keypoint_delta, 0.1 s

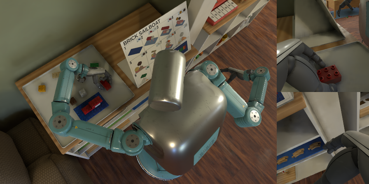R 555 1085 504, -75 55 -36, -15 40 91, 96, tips 15 -12 123, 21 106 124, 4 106 125. L -117 1020 430, 38 82 -44, -75 -1 -66, 27, tips 15 -18 124, 15 -75 125, 7 -43 74. Base. Camera 1823, 5 93 36, 100 -6 0

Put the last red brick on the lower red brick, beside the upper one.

Rt500500500 L500500500505499505496499496t500496501i500506500m500500500 B500500500
